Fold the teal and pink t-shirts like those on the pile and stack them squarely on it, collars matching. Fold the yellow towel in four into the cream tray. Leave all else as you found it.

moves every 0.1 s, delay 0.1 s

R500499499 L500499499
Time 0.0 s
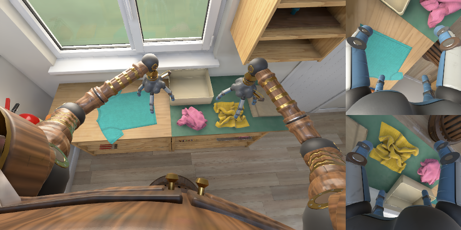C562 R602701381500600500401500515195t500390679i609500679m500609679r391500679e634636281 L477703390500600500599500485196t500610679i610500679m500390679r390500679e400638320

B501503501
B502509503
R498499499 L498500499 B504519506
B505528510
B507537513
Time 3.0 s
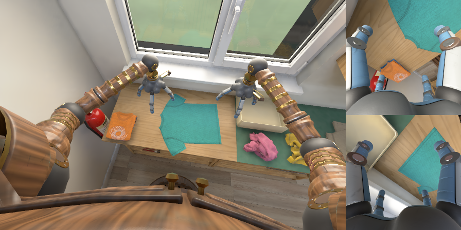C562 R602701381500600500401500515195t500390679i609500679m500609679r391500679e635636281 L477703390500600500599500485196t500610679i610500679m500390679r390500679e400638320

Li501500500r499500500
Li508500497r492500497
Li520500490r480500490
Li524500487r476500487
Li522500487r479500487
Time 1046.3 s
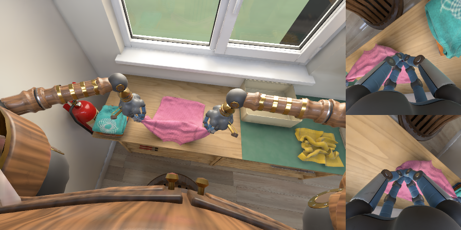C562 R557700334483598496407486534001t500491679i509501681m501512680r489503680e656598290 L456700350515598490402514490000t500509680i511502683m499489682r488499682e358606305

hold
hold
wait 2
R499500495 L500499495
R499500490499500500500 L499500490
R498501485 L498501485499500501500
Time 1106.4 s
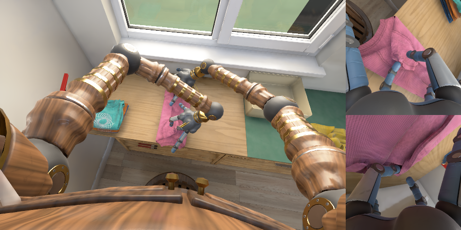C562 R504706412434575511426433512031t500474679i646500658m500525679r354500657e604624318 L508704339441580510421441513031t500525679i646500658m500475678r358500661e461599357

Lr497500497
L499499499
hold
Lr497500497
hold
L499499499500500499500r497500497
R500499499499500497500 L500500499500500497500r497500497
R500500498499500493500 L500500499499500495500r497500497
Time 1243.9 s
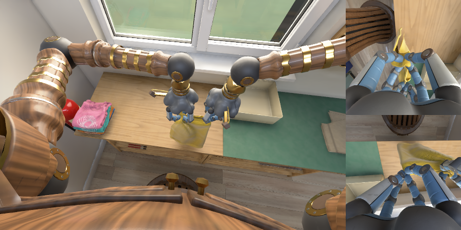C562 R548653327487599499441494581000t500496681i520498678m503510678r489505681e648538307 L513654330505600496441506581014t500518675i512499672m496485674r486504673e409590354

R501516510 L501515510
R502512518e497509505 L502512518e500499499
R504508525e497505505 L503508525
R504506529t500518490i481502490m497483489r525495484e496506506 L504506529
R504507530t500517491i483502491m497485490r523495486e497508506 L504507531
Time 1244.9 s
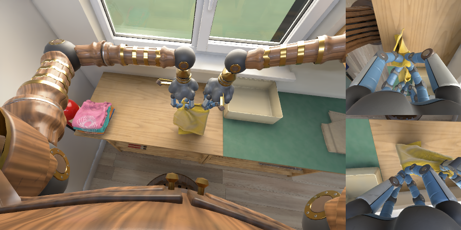C562 R552669354487599498441494581000t500496681i520498678m503511678r490505681e643551314 L518669357504600495441507581014t500518675i512499672m496485674r486504673e411593353

R503517524e494517508 L503519523
R503519522t500521488i478502487m497479486r528495481e492517509 L503519522
R503519522t500524486i474502484m497476483r532495478e490517510 L503518522
R503520521t500526484i471502481m497473480r535495474e491520509 L503519522
R503519522t500529482i468502479m497469477r538495471e491519508 L502519522e506503501
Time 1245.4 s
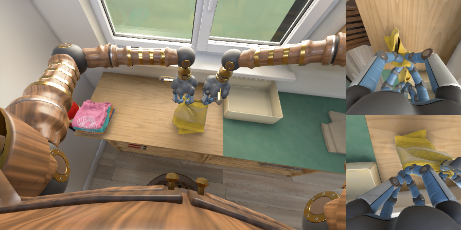C562 R554680368487599498441494581000t500496681i520498678m503511678r490505681e639560318 L520681370504600495441507581014t500518675i512499672m496485674r486504673e415597353

R503520521t500531480i465502476m497466474r541495468e490519508 L503521521e512508501
R503521521e489520508 L503522521e513511500
R503522520e488521508 L503522520e513511499
R503523519e489521507 L502522519
R502523518e488522507 L502523517
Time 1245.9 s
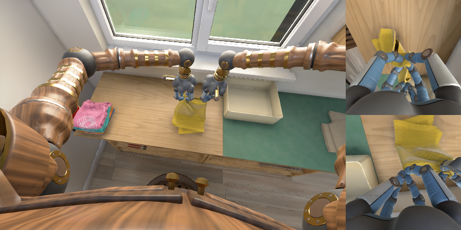C562 R556692380487599498441494581000t500497681i520499678m503511677r490506680e633570322 L522693382504600495441507581014t500518675i512499672m496485674r486504673e421602353

R502523517e487521507 L502523517
R502524516e485523507 L502523517
R502525516500500500500e485523506 L502525516
R502525515e483523507 L502526515500500500500
R502526515 L502526515
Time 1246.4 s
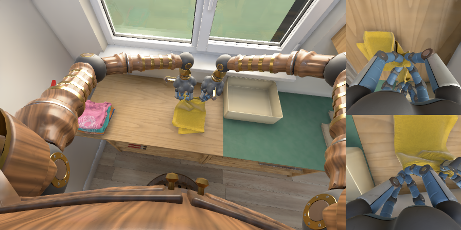C562 R557705389487599497441495581000t500497681i520499678m503511677r490506680e628579325 L523706391504600495441507581014t500518675i512499672m496485674r486504673e427606353

R502527513500500500500 L501526513
R501527511 L502527510
R501525508 L501525507500500500500
R500522504e484518503 L500523504
R500518502e486514503 L499518503
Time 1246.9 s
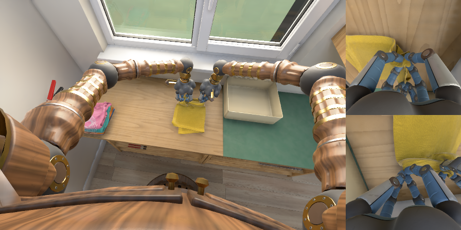C562 R558720395487599496441495581000t500497681i520499678m503511677r490506680e620592326 L524721397504600493441508580014t500518675i512499672m496485674r486504673e436613351

R500513501 L500513501
R500507499t500528482i468501479m497469477r538494471 L499507500
R500501499t500522487i475501485m497477484r530494479
Rt500516492i483501492m497485491r522495487
Rt500519489i480501489m497481488r526495483
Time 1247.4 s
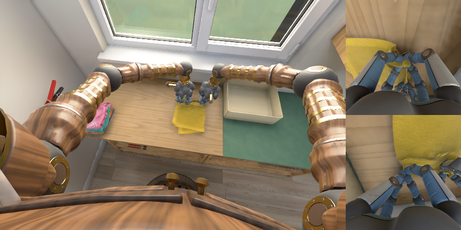C562 R558725396487599497441495581000t500496681i520498678m503511678r490505681e617596326 L524726398504600494441508580014t500518675i512499672m496485674r486504673e439616349

Rt500516491i483502491m497485491r522495486
R500499503501500500500t500519489i479502488m497481488r526495483 L500499502502501500500
R500499507503500499500t500522487i476502486m497478485r530495480 L500499506504501500500
R500499511506500499500t500516491i483502491m497485491r523495486 L501499511506500499500e505496503
R501498514507500499500 L502498515507500499500
R502498516508500499500 L502497517508500499500
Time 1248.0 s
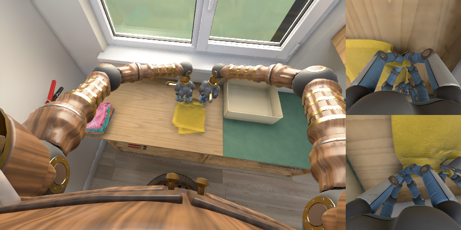C562 R558725399488599501441491580000t500496681i520498678m503511678r490505681e616596327 L524726402505600499441504581014t500518675i512499672m496485674r486504673e439615350

R502498516508500498500 L501498515507500499500
R501498512506500499500t500518490i481502490m497483489r525495484e494499504 L501499512506500499500
R500498508505500499500t500516491i483502491m497485491r523495486 L500499508505500499500r525496483
R500498504 L500499503
R499499500501500500500
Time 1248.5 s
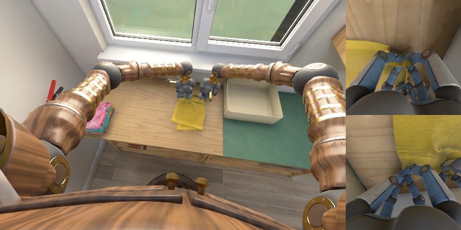C562 R559725407490599513441483579000t500496681i520498678m503511678r490505681e616594328 L525726410507599511441495581014t500518675i512500672m495485674r486504673e439614350

hold
hold
Rr522496487 L499499499t500484490i478500485r524496484
Rt500506496i490502494m497493494r512496491 Lt500490494i487500491m505516490r515496490
Rt500487500i502502499m497509499r490496499 Lt500503500i505500501m505498500r497496500
Rt500475499i510502501m497520502r480496500 Lt500512504i518500506m505485505r484496505
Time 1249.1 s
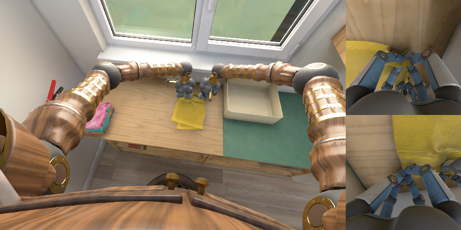C562 R559725408490598514441483579000t500495681i521498678m503511677r489505680e616594328 L525725410507599511441495581015t500519675i513500673m496484674r485504674e439614350

Rt500473498i512502501m498522503r479496501 Lt500513504i520500506m504483505r482496505
Rt500482498m500514502r487498499 Lt500510503i517500505m502485504r485498505
Rt500494499i504500501 Lt500504501i507500502m500494502r494500502
Li501500501m500499501
Rt500501500r499500500 Lm500501500
Lt500499500r501500500
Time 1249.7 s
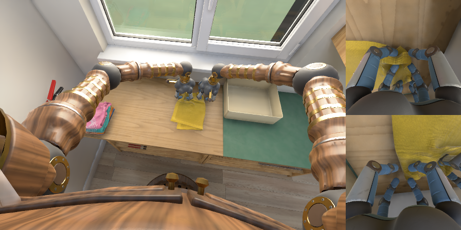C562 R559725408490598514441483579044t500468679i532500679m500532679r469500679e616594328 L525725410507599511441495581045t500532679i533500679m500468679r468500679e439614350

R500498499
L500498499
R500497498 L499497499
R499497498 L499497499
R499497499 L499497499
R499496499 L500496498
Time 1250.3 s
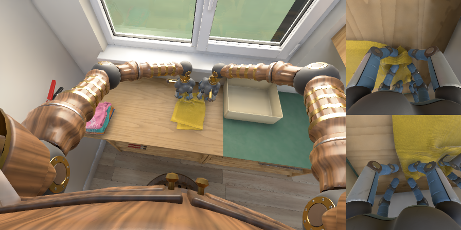C562 R559724408490598514441483579044t500468679i532500679m500532679r469500679e616594328 L525725410507599511441495581044t500532679i532500679m500468679r469500679e439614351

R500495499 L500495499
R500494499 L499494499
R499492499 L499492499
R499487498 L499488498
R499482497 L499482497
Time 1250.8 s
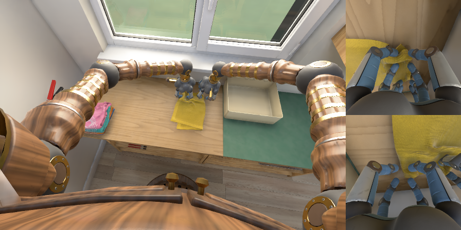C562 R559721408490598514441483579044t500468679i532500679m500532679r469500679e617592328 L525722410507599511441495581044t500532679i532500679m500468679r469500679e438613351

R498476494e505486501 L498476494e494489505
R497473491e506482501 L497473491e491487505
R496473489499500500500e506484500 L495474489499500500500e491489504
R496477489498500500500e505488500 L495477489498500500500
R496483491e503492500 L496483491
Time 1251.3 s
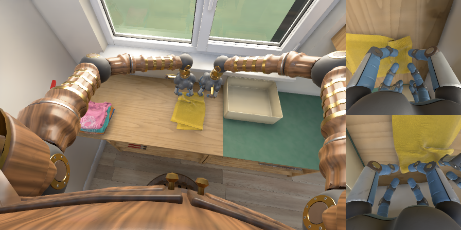C562 R558707404490599513441483579044t500468679i532500679m500532679r469500679e623581327 L524708406507599511441495581044t500532679i532500679m500468679r469500679e430606353

R497489494e501496500 L498489494
R498494497 L499494497
hold
R500499499
hold
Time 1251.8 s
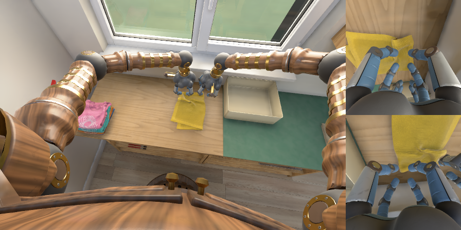C562 R557704402490599512441484579044t500468679i532500679m500532679r469500679e624579327 L523705405507599510441496581044t500532679i532500679m500468679r469500679e428604354

hold
hold
R498499489 L499499500
R496499478499500499500 L498499501
R494499470499500498500e504494498 L497499502500500499500
R491499464500500498500e503493499 L496499504
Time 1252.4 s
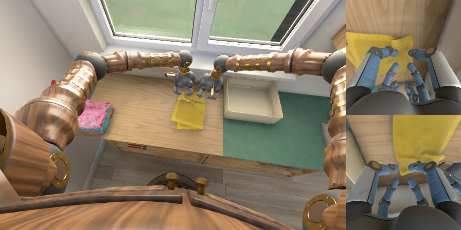C562 R556704396491599512441485579044t500468679i532500679m500532679r469500679e626578326 L523705405507599510441496581044t500532679i532500679m500468679r469500679e428604353

R488500459499501498500e503493499 L496500504500500499500
R487500458499501497500 L496500504
R487501460499500497500 L495500505501500498500
R486500463498500497500 L496500505
R485501467498500497500e492501505 L497501503
